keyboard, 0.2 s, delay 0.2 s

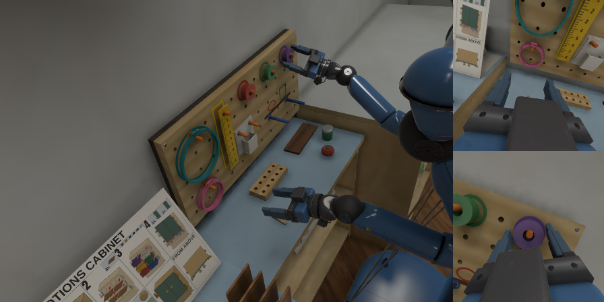R 145 607 1251, -86 -30 42, 52 -50 70, 69. L 4 789 687, -86 24 45, 47 0 89, 69. Base. Camera 1016, -11 64 76, 99 17 0

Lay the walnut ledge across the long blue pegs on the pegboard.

R> d16 s12 x9
